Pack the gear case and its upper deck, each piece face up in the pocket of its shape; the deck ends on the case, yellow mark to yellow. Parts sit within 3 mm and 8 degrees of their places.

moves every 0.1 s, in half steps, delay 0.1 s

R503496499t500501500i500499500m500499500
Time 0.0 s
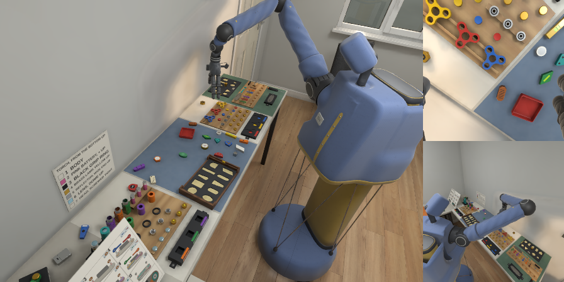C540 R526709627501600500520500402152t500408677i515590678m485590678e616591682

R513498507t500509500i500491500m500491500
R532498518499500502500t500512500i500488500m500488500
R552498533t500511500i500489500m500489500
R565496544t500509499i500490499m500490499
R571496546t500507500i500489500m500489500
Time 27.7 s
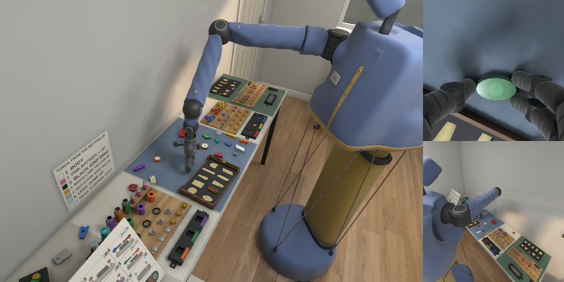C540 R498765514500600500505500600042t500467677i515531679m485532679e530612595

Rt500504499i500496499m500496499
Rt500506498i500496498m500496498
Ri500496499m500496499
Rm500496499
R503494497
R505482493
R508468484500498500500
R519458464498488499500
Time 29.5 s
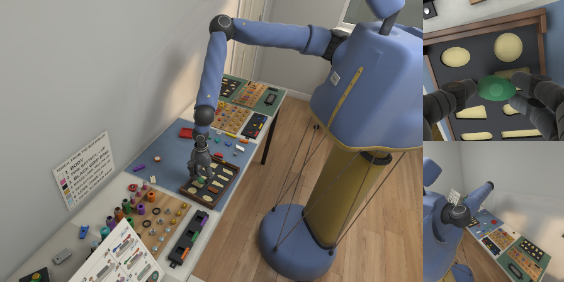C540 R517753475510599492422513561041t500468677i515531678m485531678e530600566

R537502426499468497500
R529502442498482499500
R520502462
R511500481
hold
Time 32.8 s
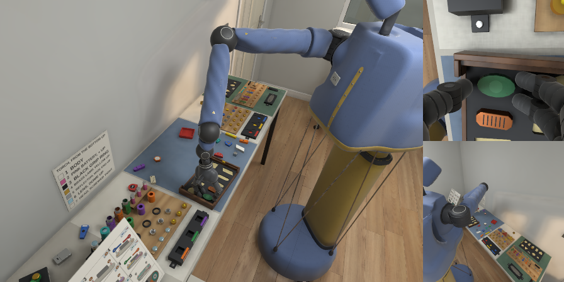C540 R524761461512599492415515550051t500462677i515536678m485536678e531607552

R507460498
R533452484501500503500e504468489
R566454470e508470473
R591462458504500506500
R607474451506500508500
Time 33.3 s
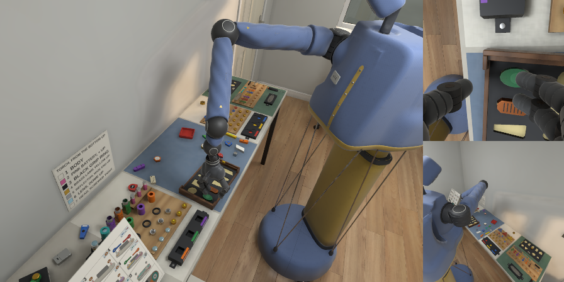C540 R535750456510599494414512550052t500462677i515537678m485536678e533598549

R611478446506500508500
R612478449506500508500
R612482449506500508500
R611488450506500508500
R604494452504500506500
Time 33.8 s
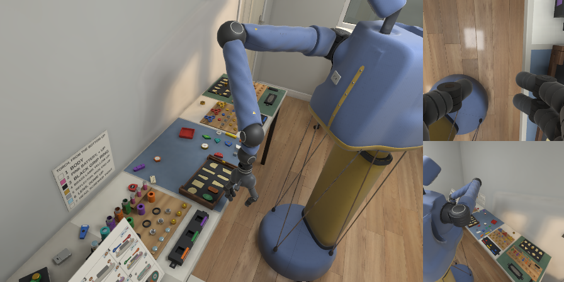C540 R564746442501600498414502551052t500462677i515537678m485536678e539595528

R594498457503500503500e532506429
R571502468
R548500479
R522498491
R507500498
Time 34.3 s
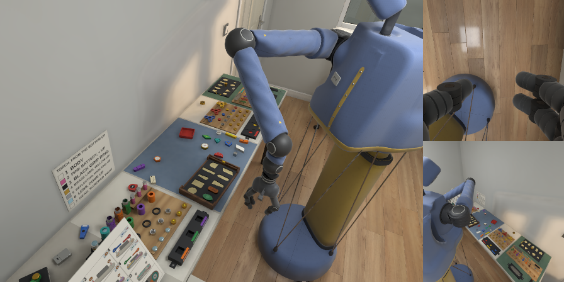C540 R580746435500600500414500551052t500462677i515537678m485536678e545597516

hold
R502498501
hold
B501503499
B504508498
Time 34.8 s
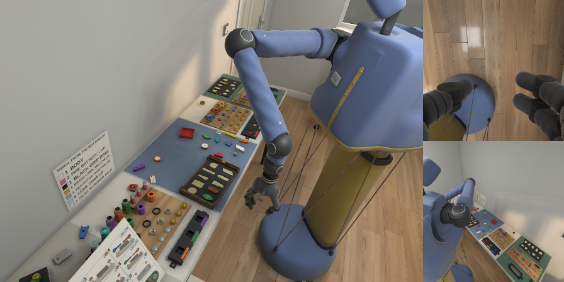C540 R580746434500600500414500551052t500462677i515537678m485536678e545597515

B507513496
B510519494
B512524493
B515529491
B518534490
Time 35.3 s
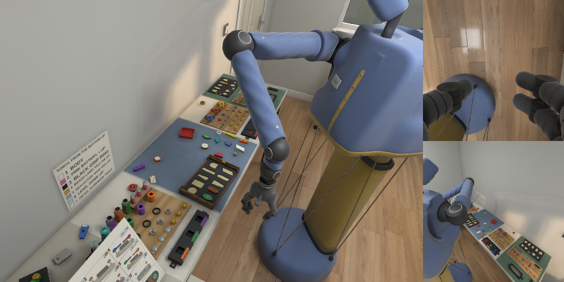C540 R575746425500600500415500553052t500462677i515537678m485536678e541597507

B521540488
B523544487
B524548486
B526551485
B529555484
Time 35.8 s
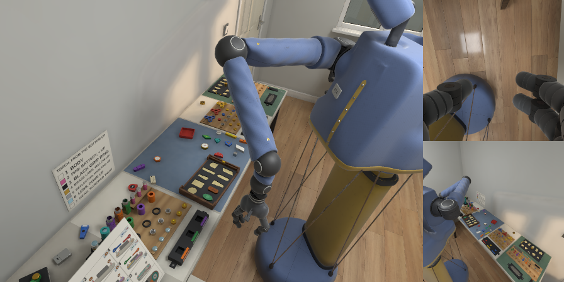C540 R562746405500600500418500557052t500462677i515537678m485536678e533597489

B530558483
B531560482
B533562482
B534564481
B534565481
